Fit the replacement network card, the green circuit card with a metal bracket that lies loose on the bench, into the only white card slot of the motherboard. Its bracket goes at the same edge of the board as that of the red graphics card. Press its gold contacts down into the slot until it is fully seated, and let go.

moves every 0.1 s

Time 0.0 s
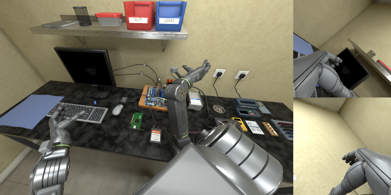C545 R555554364518499598593468482081t513490603i518589604m503590605r489590602l476588586e541624285 L424575312535489593594504466081t513510603i518411604m503411605r489410602l476412586e432625202

R500499499 L500499499
R499498499500500499500
R496495500501501496500
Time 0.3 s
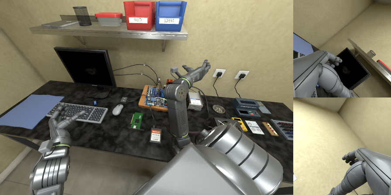C545 R555554364518499598593468482081t513490603i518589604m503590605r489590602l476588586e541624285 L424575312535489593594504466081t513510603i518411604m503411605r489410602l476412586e432625202

R489489501502502491500e507497507
R480481501503503485500e513495513
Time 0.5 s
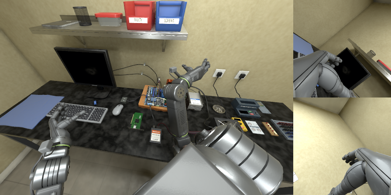C545 R554553365519497598592465481081t513490603i518589604m503590605r489590602l476588586e542624286 L424575312535489593594504466081t513510603i518411604m503411605r489410602l476412586e432625202

R468473501505505477500e519491519
R456468499508507469500e524488523
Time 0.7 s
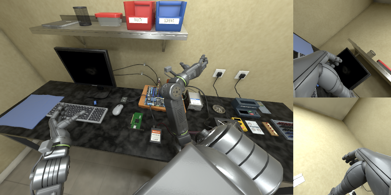C545 R549548365521493598586455478081t513490603i518589604m503590605r489590602l476588586e544623289 L424575312535489593594504466081t513510603i518411604m503411605r489410602l476412586e432625202

R442465495512508461500e530484526
R427467488516510453500e535479529
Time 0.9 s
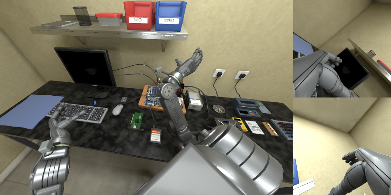C545 R541542365523482596574439471081t513490603i518589604m503590605r489590602l476588586e549621293 L424575312535489593594504466081t513510603i518411604m503411605r489410602l476412586e432625202

R412475479521511446500e540473532
R399491468527512439500e544467532
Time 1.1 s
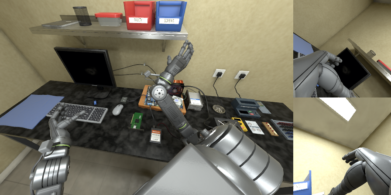C545 R527536362522466591551424459081t513490603i518589604m503590605r489590602l476588586e555617298 L424575312535489593594504466081t513510603i518411604m503411605r489410602l476412586e432625202

R392516458533511434500e547460532
R394546449539510430500e550453531
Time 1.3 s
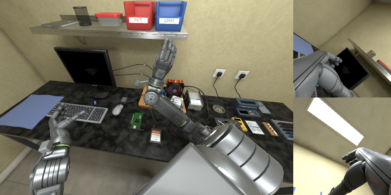C545 R508536355512444582517420443081t513490603i518589604m503590605r489590602l476588586e562611304 L424575312534489593594504466081t513510603i518411604m503411605r489410602l476412586e432625202

R412566440546513430500e552442531
R444567435555519437500e554430529
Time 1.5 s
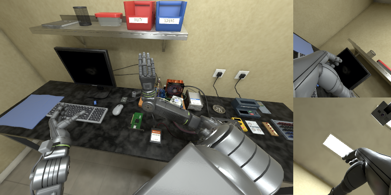C545 R490546345490425566482436425081t513490603i518589604m503590605r489590602l476588586e570602309 L424575312535489593594504466081t513510603i518411604m503411605r489410602l476412586e432625202

R472561442562519443500e552419525
R489558461562516444500e548412518
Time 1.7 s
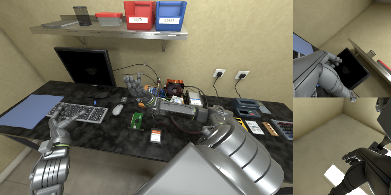C545 R483556333468414540457476413081t513490603i518589604m503590605r489590602l476588586e579590313 L424575312535489593594504466081t513510603i518411604m503411605r489410602l476412586e432625202

R501560486558514442500e542410509 L500500498
R515562509554516442500
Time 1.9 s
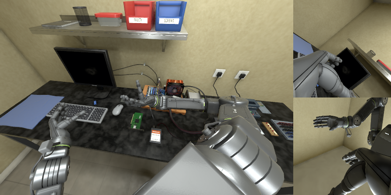C545 R481567328442420514449522417081t513490603i518589604m503590605r489590602l476588586e587575315 L424575312535489593594504466081t513510603i518411604m503411605r489410602l476412586e431625202

R530558527550518446500
R543549537547518451500
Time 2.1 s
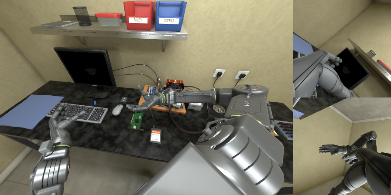C545 R484578332419441500455562435081t513490603i518589604m503590605r489590602l476588586e593560314 L424576312535489593594504466081t513510603i518411604m503411605r489410602l476412586e432625202

R552536542543517458500e518430479
R555523542538516464500e516441474
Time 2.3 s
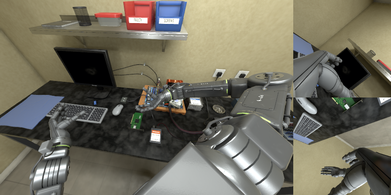C545 R492587339406465496469586459081t513490603i518589604m503590605r489590602l476588586e596547311 L424576312535489593594504466081t513510603i518411604m503411605r489410602l476412586e431625202

R553512539533514471500
R547505532527512477500
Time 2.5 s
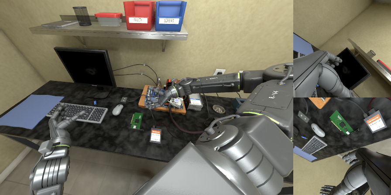C545 R502590346401483499484597481081t513490603i518589604m503590605r489590602l476588586e598538306 L424576312535489593594504466081t513510603i518411604m503411605r489410602l476412586e431625202

R537501524520509482500
R525498515513506488500
